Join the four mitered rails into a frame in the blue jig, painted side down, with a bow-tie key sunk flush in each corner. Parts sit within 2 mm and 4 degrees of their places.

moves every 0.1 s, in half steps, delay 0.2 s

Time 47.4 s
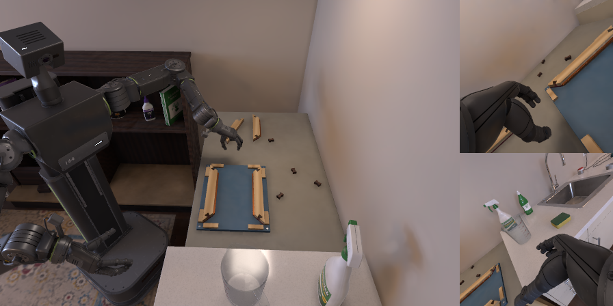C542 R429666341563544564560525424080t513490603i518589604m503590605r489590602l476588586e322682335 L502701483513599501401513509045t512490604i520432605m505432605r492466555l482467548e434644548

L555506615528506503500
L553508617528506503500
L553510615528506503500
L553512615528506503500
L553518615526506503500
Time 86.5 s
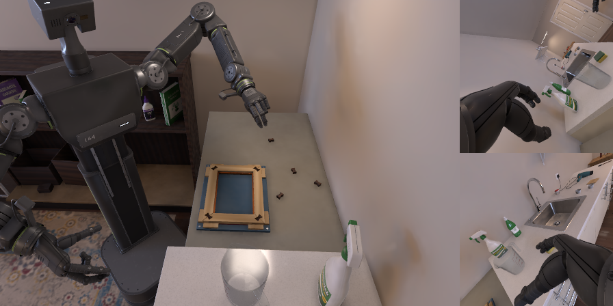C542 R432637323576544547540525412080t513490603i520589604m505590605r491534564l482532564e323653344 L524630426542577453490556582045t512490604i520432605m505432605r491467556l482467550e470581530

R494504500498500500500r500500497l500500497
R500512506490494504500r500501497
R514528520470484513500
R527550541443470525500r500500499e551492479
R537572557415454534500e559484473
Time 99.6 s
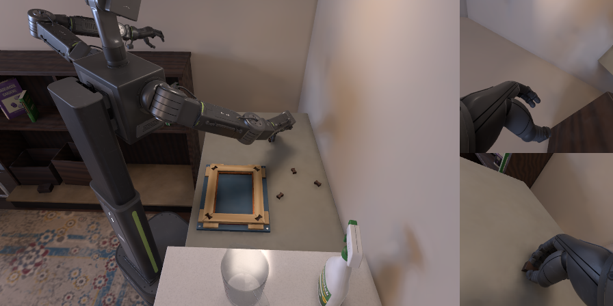C542 R551723524500600500470500596009t513527604i520548605m505549605r492534555l482533549e512652454 L406630604540578548419555478045t512490604i520432605m505432605r491467556l482467550e307590540

Ri499494498r500500498l501500498
Rr500500498
Rt501511497r500500498l500500498
hold
R492484496r500500498l500500498
R488464494
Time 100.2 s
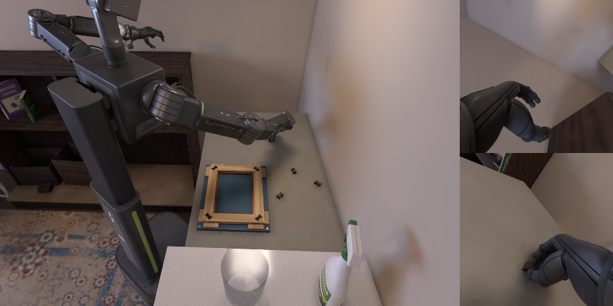C542 R551723524500600500470500596008t513528604i520548605m505549605r492534551l483533546e512652454 L406630604540578548419555478045t512490604i520432605m505432605r491467556l482467550e307590540

R476442481502496496500
R453428465508490492500r500501498l500501499e535476387
R429426442512484486500
R408434428518482480500
R396446419519480478500
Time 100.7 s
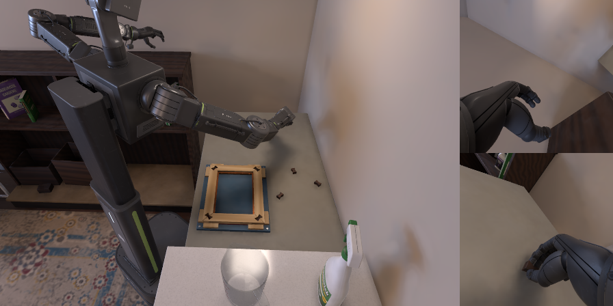C542 R549715522502600502469499595008t513528604i520548605m505549605r492534549l482533544e516649443 L407630604540578548419555478045t512490604i520432605m505432605r491467556l482467550e307590540

R388456417519480478500
R384466417514480482500
R382474417510482486500r499501499l500501499
R382482417504482494500
R382488417498482500500
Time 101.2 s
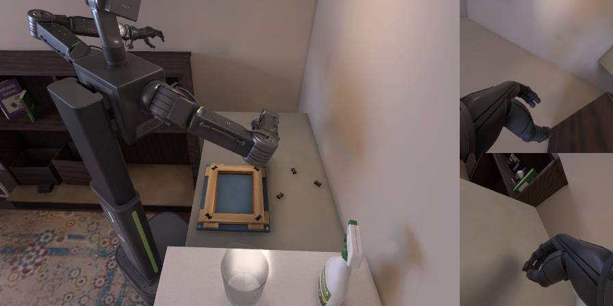C542 R530704507517597516456493590008t513528604i520548605m505549605r492534548l482534544e518641413 L406630604540578548419555478045t512490604i520432605m505432605r491467556l482467550e307590540

R384494419492480506500
R384500419486480512500
R386506419482482516500
R386512419478482519500
R390518421475480521500
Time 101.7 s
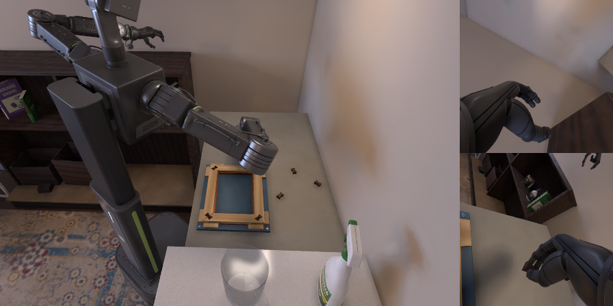C542 R508701489517597518445494583008t513528604i520548605m505549605r491535547l482535543e515632397 L406630604540578548419555478045t512490604i520432605m505432605r491467556l482467550e307590541

R394524425477480521500
R406530436480482520500
R421536448486484514500
R443532467492486508500
R464520483
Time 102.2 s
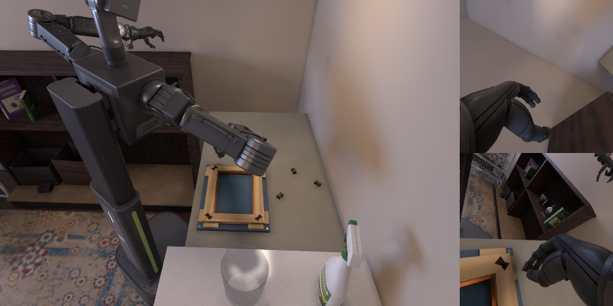C542 R487704472502600505435498576008t513528604i520548605m505549605r491535547l482535543e513628392 L406630604540578548419555478045t512490604i520432605m505432605r491467556l482467550e307590541

R480510494
hold
hold
hold
R490502504498500500500
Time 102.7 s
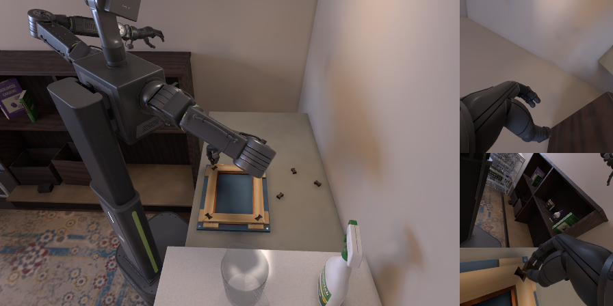C542 R481708467499600502431498573008t513528604i520548605m505549605r491535547l482535543e512629391 L406630604540578548419555478045t512490604i520432605m505432605r491467556l482467550e307590541

hold
R490508504
R490520504
R488530502500498498500
R490532502
R490528502
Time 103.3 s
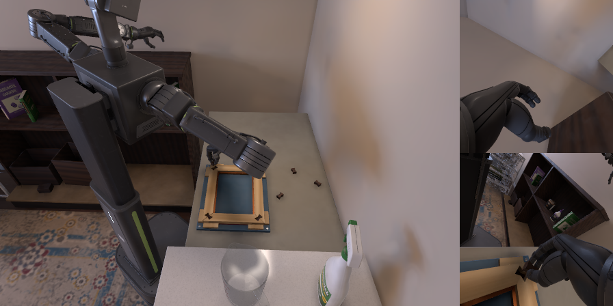C542 R481710467499600501431498573008t513528604i520548605m505549605r491535547l482535543e512630392 L406630604540578548419555478045t512490604i520432605m505432605r491467556l482467550e307590541

R490522502500500500500
R490516502
R490512502
R490510502
R490508502
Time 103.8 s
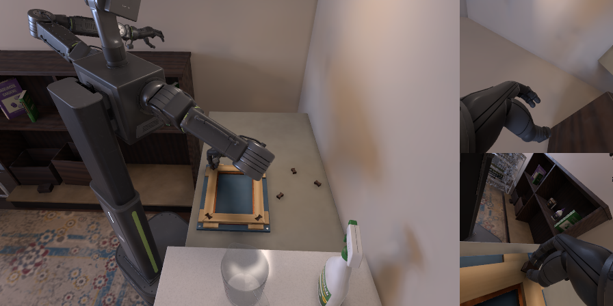C542 R481715467499600502431498573008t513528604i520548605m505549605r491535547l482535543e512633393 L406630604540578548419555478045t512490604i520432605m505432605r491467556l482467550e307590541

R490506504
hold
hold
R490502502
hold
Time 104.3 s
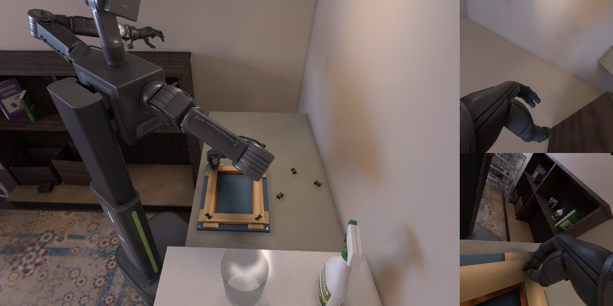C542 R481716467499600501431498573008t513528604i520548605m505549605r491535547l482535543e512634393 L406630604540578548419555478045t512490604i520432605m505432605r491467556l482467550e307590541

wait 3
Rt501506498i499497499m500497499
Rt500499500i500499500m500499500
Ri500501500m500501500
Rt500499500i500502500m500502500
Rt500498500i500503500m500503500
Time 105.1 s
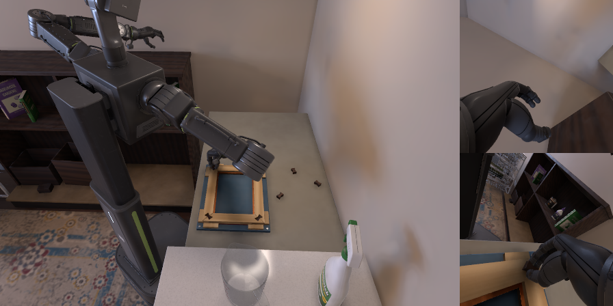C542 R481716467499600502431498573009t513527604i519549605m505549605r491535547l482535543e512634393 L406630604540578548419555478045t512490604i520432605m505432605r491467556l482467550e307590541

Ri500503500m500503500
Rt500498500i500503500m500503500r500500501l500500501
Rt500499500i500503500r500499503l500500502
R488496504t500498500i500504500m500503500l501498503
R486488504t500498500m500503500r500499506l501498504
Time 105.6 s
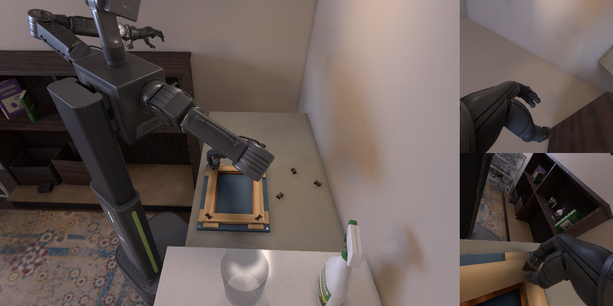C542 R481716467499600502431498573016t513524604i520552605m505553605r491535547l482535543e512634393 L406630604540578548419555478045t512490604i520432605m505432605r491467556l482467550e307590541

R482484510l500499502
R476488515l500500502
R474498519r500500502
R478510515l500500501
R484518510r500500501l500500501
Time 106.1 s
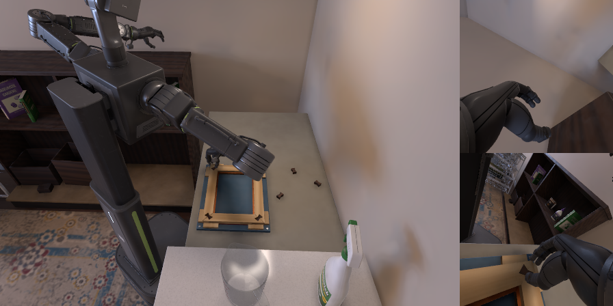C542 R480714468499600501431498573021t512522604i520556605m505557605r491534554l482533547e512634393 L406630604540578548419555478045t512490604i520432605m505432605r491467556l482467550e307590541

R486520504l500500501e502492498
R488516502l501500501
Rl501500501
hold
Rl500500501
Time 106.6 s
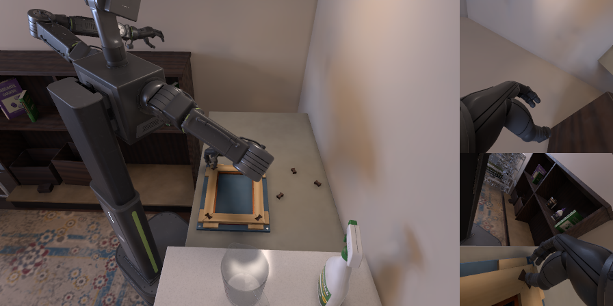C542 R478716470499600502431498573022t512522604i520556605m505557605r491534555l482533549e512637395 L406630604540578548419555478045t512490604i520432605m505432605r491467556l482467550e307590541

hold
hold
R498482500500506500500t500499501
R510460498502514500500
R530442495504524498500
R548442489506534496500
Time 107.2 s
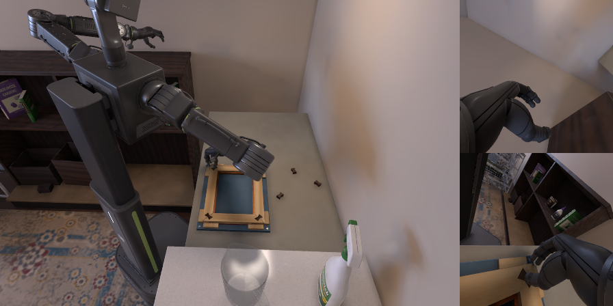C542 R479715470500600501433499574022t512522605i520556605m505557605r491534555l482533550e512636395 L406630604540578548419555478045t512490604i520432605m505432605r491467556l482467550e307590541

R564448488508538494500
R574458486510540490500
R578466486510540488500
R582474486510540486500t500500499
R584480484510540484500
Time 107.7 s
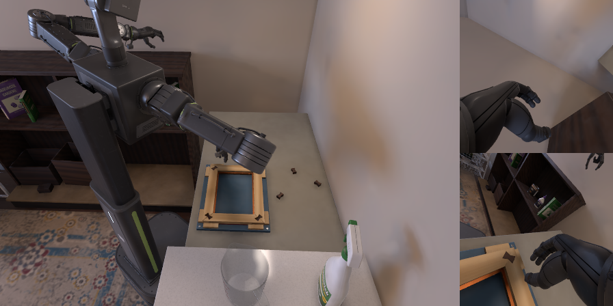C542 R494704467505600507453496588022t512522605i520556605m505557605r491534555l482533550e511621388 L406630604540578548419555478045t512490604i520432605m505432605r491467556l482467550e307590541

R586486482510540482500
R593492480510540482500
R599496480508542484500
R607500479508542488500
R611504479508544492500
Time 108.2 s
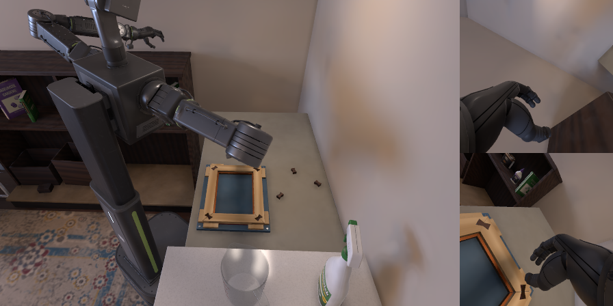C542 R517699463518598511481493598022t513522604i520556605m505557605r491534555l482533550e507610382 L406630604540578548419555478045t512490604i520432605m505432605r491467556l482467550e307590541

R613510479506544496500
R613512481506544500500
R610516483504544504500
R604516487504542508500
R592514494504538512500
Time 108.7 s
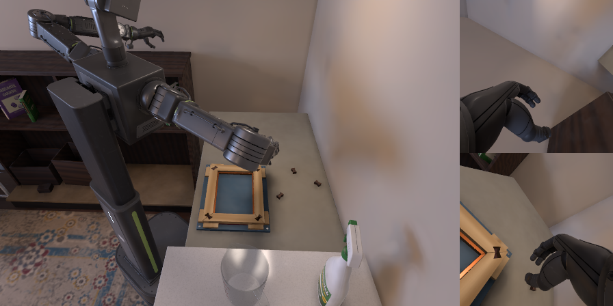C542 R543699458524597509512488599022t513522604i520556605m505557605r491534555l482533550e506611380 L406630604540578548419555478045t512490604i520432605m505432605r491467556l482467550e307590541

R584514496504534512500
R578516494504532514500
R580522492500534514500
R582524492500538518500
R584528494498540520500
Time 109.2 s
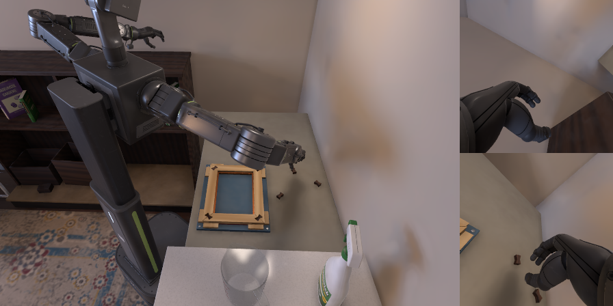C542 R567702454517598506539488592022t513522604i520556605m505557605r491534555l482533550e510615385 L406630604540578548419555478045t512490604i520432605m505432605r491467556l482467550e307590541

R582534492498540520500
R578542492498542518500
R570548494498540516500
R554550495498538510500
R534544499498532506500
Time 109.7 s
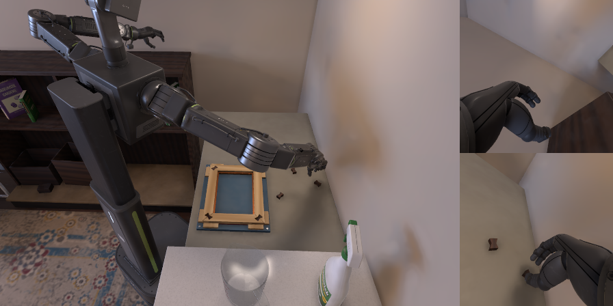C542 R587709450504600502564496577022t513522604i520556605m505557605r491534555l482533550e515626394 L406630604540578548419555478045t512490604i520432605m505432605r491467556l482467550e307590541

R512528502
R496512504
hold
hold
hold
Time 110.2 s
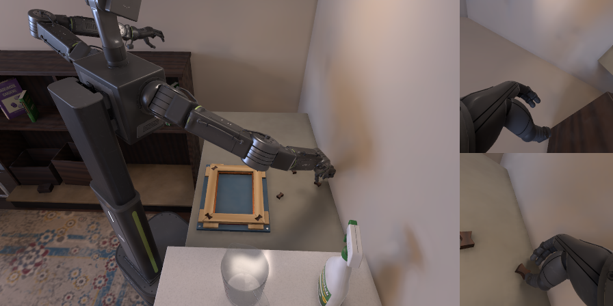C542 R594717448500600502576499565022t513522604i520556605m505557605r491534555l482533550e517634403 L407630604540578548419555478045t512490604i520432605m505432605r491467556l482467550e307590541

hold
R488494506498502500500
R490498506
R490512508496504500500
R490522510496504500500
R488522510
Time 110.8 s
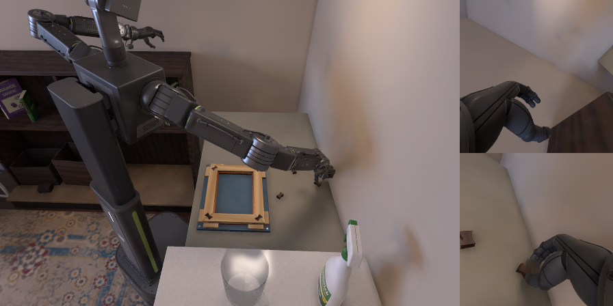C542 R594717449500600501576499564022t513522604i520556605m505557605r491534555l482533550e517635404 L406630604540578548419555478045t512490604i520432605m505432605r491467556l482467550e307590541

R488516508
R488508504498502498500
R486504504
hold
hold
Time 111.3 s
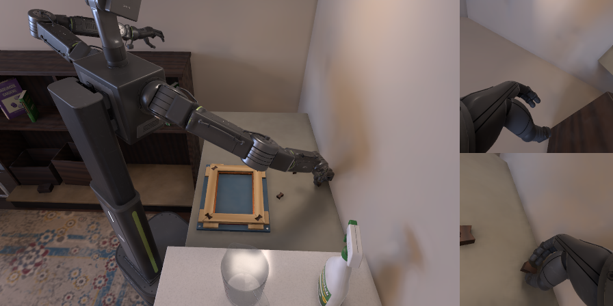C542 R594722449499600500578500563022t513522604i520556605m505557605r491534555l482533550e517638407 L407630604540578548419555478045t512490604i520432605m505432605r491467556l482467550e307590541

hold
Rt500503500i500496500m500496500
Rt500504500i500495500m500495500
Ri500495500m500495500
Rt500503501i500495500m500495500
Rt500503500i500495500m500495500
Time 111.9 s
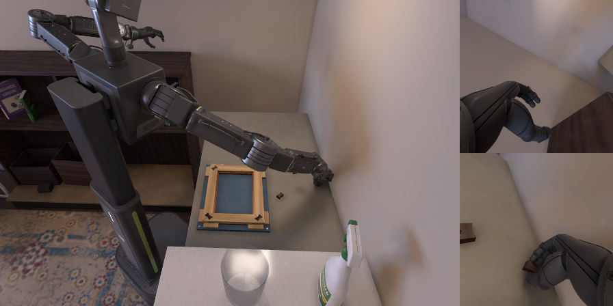C542 R594723449500600500578500563017t513524604i520554605m505554605r491534555l482533550e517639407 L406630604540578548419555478045t512490604i520432605m505432605r491467556l482467550e307590541

Rt500504500i500494500m500495500
Rt500501500i500494500m500499500
Rt500505499i500498499m500498499
Rt501511497i499497498m500496498r500500498l500500499
Rt502514495i499497497m500495497l501500498
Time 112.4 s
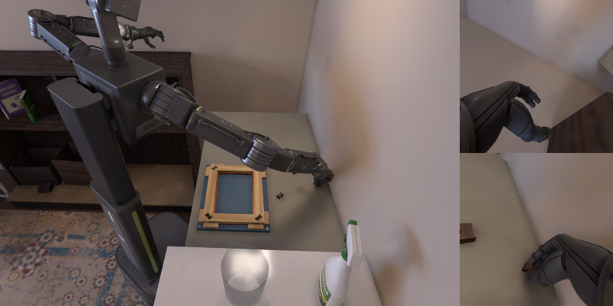C542 R594723449500600500578500563010t513525605i520547606m505549606r491534555l482533550e517639407 L406630604540578548419555478045t512490604i520432605m505432605r491467556l482467550e307590541

Rt502512496i499496498r500500497
Rt501510497i499495498l501501498
Rr500500498l501500498
Ri499494498r500500498l500500498
hold
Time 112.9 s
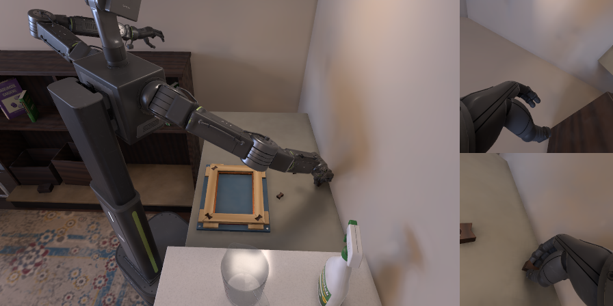C542 R594723449500600500578500563008t513528604i520548605m505549605r491534553l482533548e517639407 L406630604540578548419555478045t512490604i520432605m505432605r491467556l482467550e307590541

Rt501511497m499494498r500500498l500500498
Rr500500498
R486476506r500501498l500501498
R482454508m500494497r500501498
R460430513498500494500
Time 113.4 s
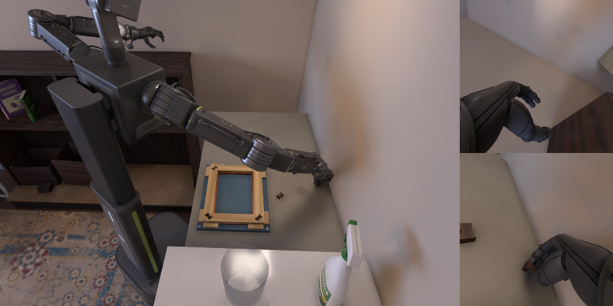C542 R594723449500600500578500563008t513527604i520548605m505549605r492533550l482533545e517639407 L406630604540578548419555478045t512490604i520432605m505432605r491467556l482467550e307590541

R428418518500498486500
R403426522502500480500
R395442523505502478500
R395456523505500474500
R389464529507496476500
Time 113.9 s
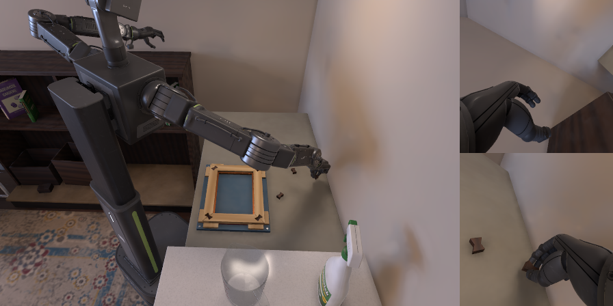C542 R588711451507600500577495564008t513527604i520548605m505548605r492534548l482534544e516628397 L407630604540578548419555478045t512490604i520432605m505432605r491467556l482467550e307590541

R375472533508494482500
R367478537
R365486537504496502500
R365496537500496516500
R369506537497496526500
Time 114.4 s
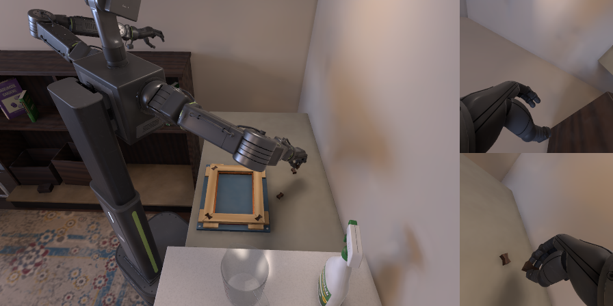C542 R566702456523597504574480564008t513527604i520548605m505548605r492534548l482534544e511618387 L406630604540578548419555478045t512490604i520432605m505432605r491467556l482467550e307590541

R373518535493496530500
R381528533493496528500
R399536528493498522500
R421540522496498516500
R452530513
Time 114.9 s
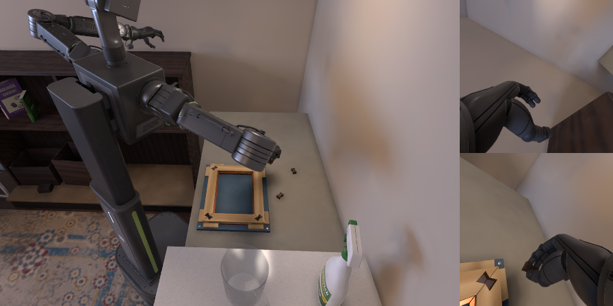C542 R539703464509600502575492566008t513527604i520548605m505548605r492534548l482534544e511619387 L406630604540578548419555478045t512490604i520432605m505432605r491467556l482467550e307590541

R474518505
hold
hold
hold
hold
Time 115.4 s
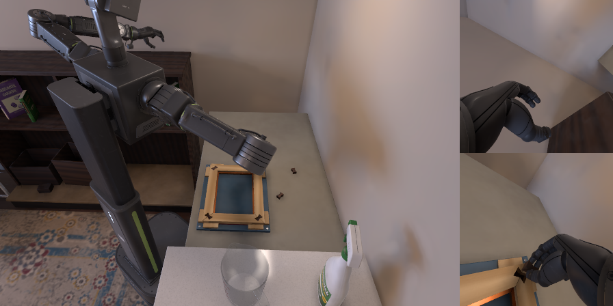C542 R529709466502600501575498566008t513527604i520548605m505548605r492534548l482534544e512624389 L406630604540578548419555478045t512490604i520432605m505432605r491467556l482467550e307590541

hold
R496502504
hold
R496502504
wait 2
R496512500500496500500
R496522496502492500500
R496528496502492500500
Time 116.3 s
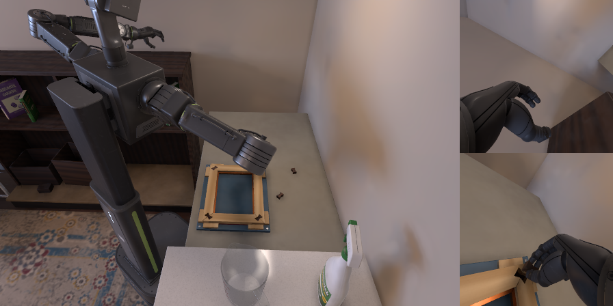C542 R529709466502600501575498567008t513527604i520548605m505548605r492534548l482534544e512624389 L406630604540578548419555478045t512490604i520432605m505432605r491467556l482467550e307590541

R496528496
R496524500
R496518502
R496514502
R496510502
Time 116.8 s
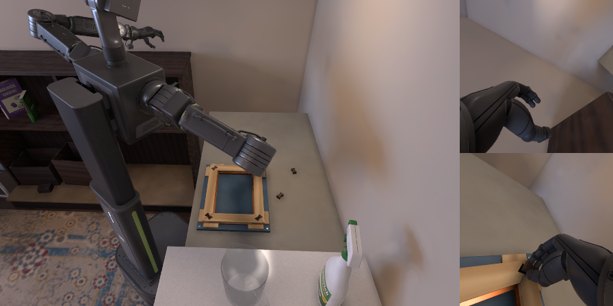C542 R529714465502600501572498569008t513527604i520548605m505548605r492534548l482534544e512626390 L406630604540578548419555478045t512490604i520432605m505432605r491467556l482467550e307590541

R496510502
R496508502
hold
Rt501512496m500495498r500501499l500501499
hold
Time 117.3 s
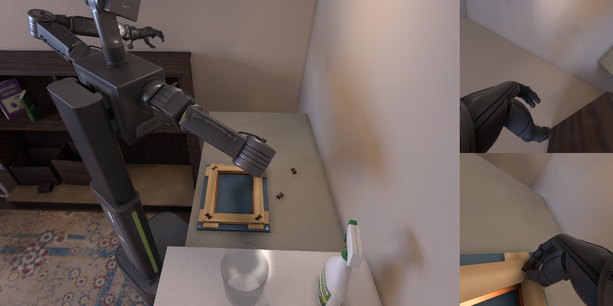C542 R529716466502600502572498569008t513527604i520548605m505548605r492534548l482534544e512627390 L406630604540578548419555478045t512490604i520432605m505432605r491467556l482467550e307590541

hold
Rt501506498i499497499m499497499
Rt500499500i500499500m499500500r500499501l500499501
Ri500501500m500501500
Rt500498500i500502500m500502500
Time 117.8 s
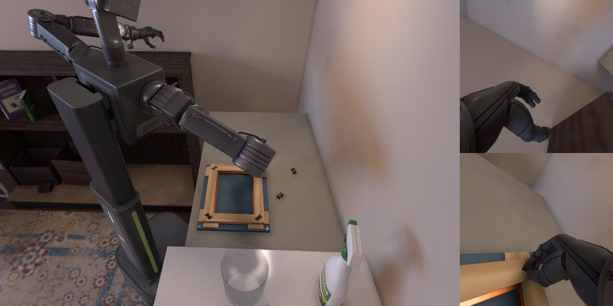C542 R529716465502600501572498569008t513527604i520548605m506548605r492535547l482535543e512628390 L406630604540578548419555478045t512490604i520432605m505432605r491467556l482467550e307590541

Rt500498500i500503500m500502500
Rt500497500i500503500m500503500
Rt500496500i500503500
hold
Rt500497500
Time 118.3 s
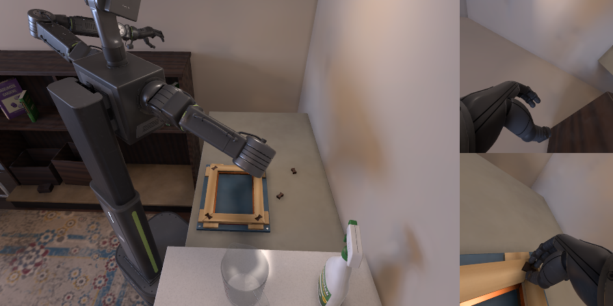C542 R529716466502600501572498569014t513525604i520551605m505551606r492534548l481534544e512628390 L406630604540578548419555478045t512490604i520432605m505432605r491467556l482467550e307590541

hold
R498498502t500496501i500503500m500504500r500500502l500500501
R498488504r500501504l500500503
R504484508t500498500i500503500r500500504l501499502
R510488514t500502500l501498503
R512498516r500500502l501499503
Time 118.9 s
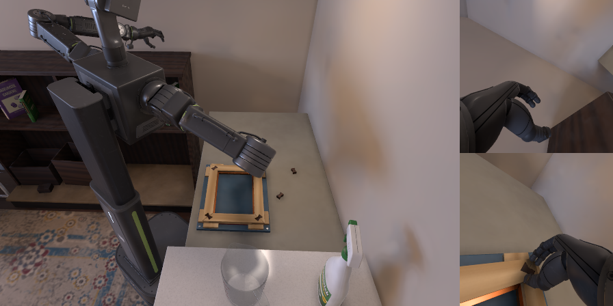C542 R529715466502600501572498569024t513519605i520555605m505556606r492534551l481534545e512627390 L406630604540578548419555478045t512490604i520432605m505432605r491467556l482467550e307590541

R508510514t500503500r500500502
R504516510
R500518506r500500502l500500501
R498516502l500500501
Rl500500501
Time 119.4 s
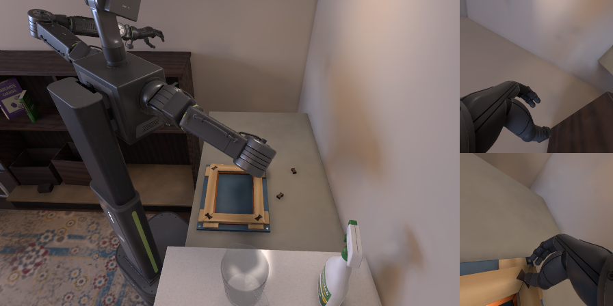C542 R532716468501600502572498569022t513522605i520556605m505557606r492534554l482533549e512629391 L406630604540578548419555478045t512490604i520432605m505432605r491467556l482467550e307590541

hold
hold
Rt500499500
hold
R498506502
R506488502502506500500t500499500
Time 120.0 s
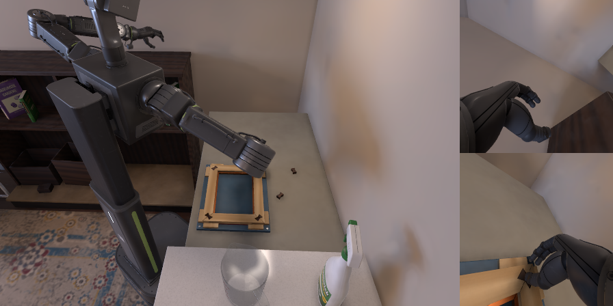C542 R532716468501600501572498570021t513523604i520556605m505557606r492534555l482533550e512629392 L406630604540578548420555478045t512490604i520432605m505432605r491467556l482467550e308590541

R518472500502512498500
R542462501504524494500
R566464502504532490500
R586476500506538488500
R596488500506540490500
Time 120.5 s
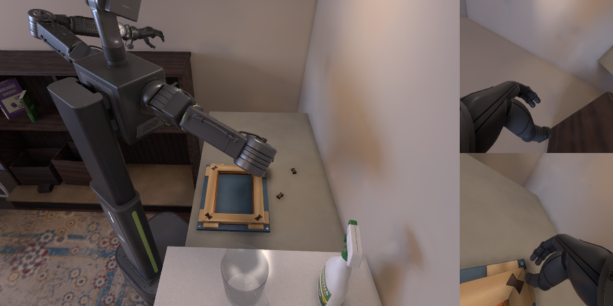C542 R537712468503600503578496563022t513522604i520556605m505557606r492534555l482533550e512628391 L406630604540578548419555478045t512490604i520432605m505432605r491467556l482467550e307590541

R604500501504540494500
R606508501500542502500
R602518503498540508500
R592528502496540512500e515536550
R572536502496536512500
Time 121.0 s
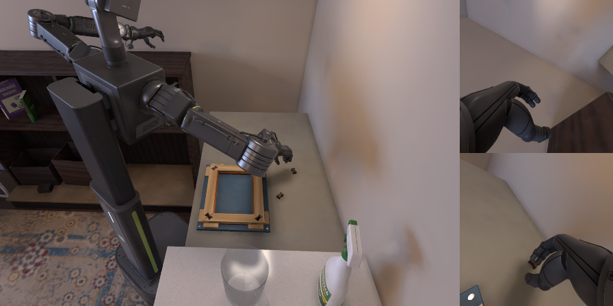C542 R558711468507600503592493538022t513522604i520556605m505557606r492534555l482533550e514631395 L406630604540578548419555478045t512490604i520432605m505432605r491467556l482467550e307590541

R550538501498530508500
R526528501498520504500
hold
hold
hold
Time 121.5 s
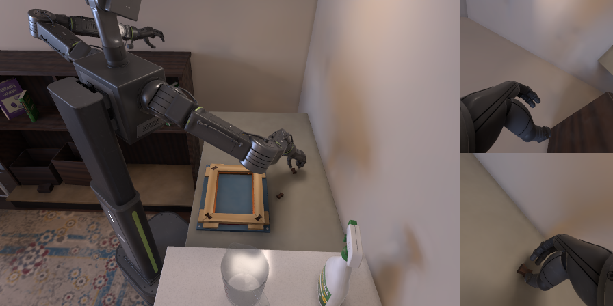C542 R572717468500600501599500517022t513522604i520556605m505557606r492534555l482533550e516638404 L407630604540578548419555478045t512490604i520432605m505432605r491467556l482467550e307590541

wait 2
R496518500
R496530500
R496532500498500502500
R494522500
R494514500
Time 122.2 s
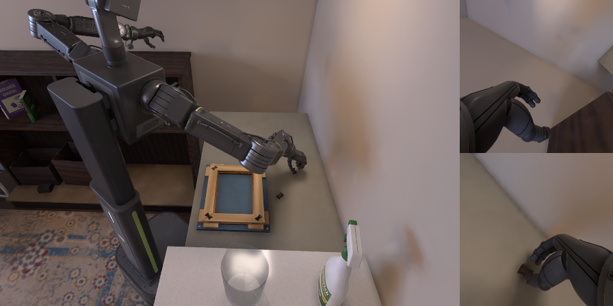C542 R572720468500600501599500516022t513522604i520556605m505557606r492534555l482533550e516640406 L406630604540578548419555478045t512490604i520432605m505432605r491467556l482467550e307590541

R494510500
hold
R494504500
hold
Rt500502500i500497500m500496500
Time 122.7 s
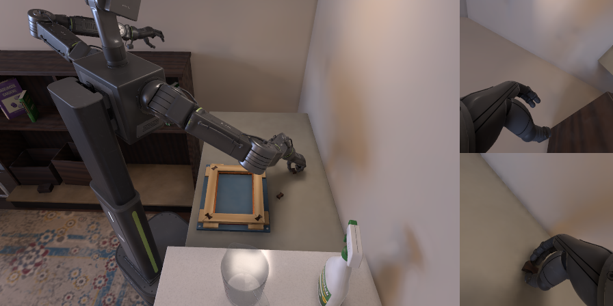C542 R572723468499600500599501516022t513522604i520556605m505557606r492534555l482533550e516642407 L406630604540578548419555478045t512490604i520432605m505432605r491467556l482467550e307590541

Rt500504500i500495500m500494500
Rt500504500i500495500
Rt500504500i500495500m500494499
Rt500504500i500495500m500494500
Ri500495500m500495500
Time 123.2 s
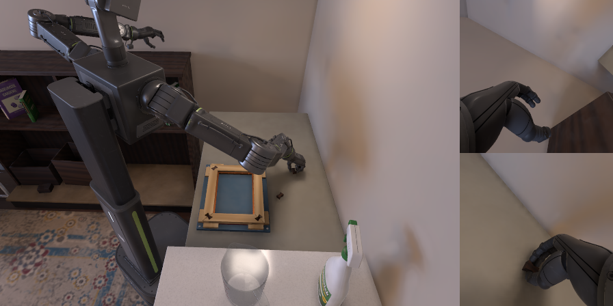C542 R572723468500600500599500516015t513525604i520552605m505552606r492534555l482533550e516642407 L406630604540578548419555478045t512490604i520432605m505432605r491467556l482467550e307590541

Rt500501500i500499500m500499500
Rt500505498i499498499m500498498
Rt501510497i499496498m499497497r500500498l500500498
Rt501513496i499495498m499495497l501500498
Rt501511497i499495498r500500498
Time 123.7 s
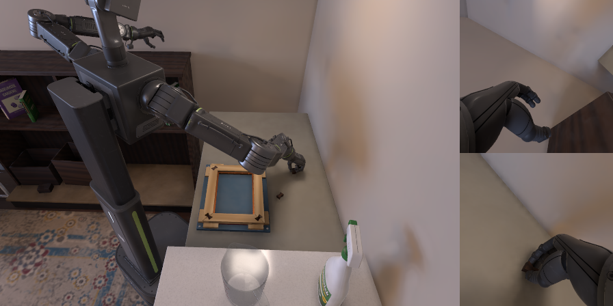C542 R572723468500600500599500516010t513526605i520549606m506548606r492534555l482533550e516642407 L406630604540578548419555478045t512490604i520432605m505432605r491467556l482467550e307590541

Rt501511497i499494498m500495498r500500498l501501498
Rr500500498l500500498
Rr500500498l500500498
hold
Rr500500498l500500498
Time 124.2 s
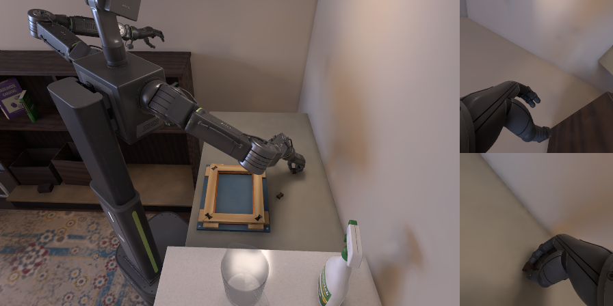C542 R572723468500600500599500516008t513527604i520548605m505548605r492534552l483533547e516642407 L406630604540578548419555478045t512490604i520432605m505432605r491467556l482467550e307590541

hold
hold
Rr500500498l500501499
R494500498
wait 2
Rr499501499l500501499
hold
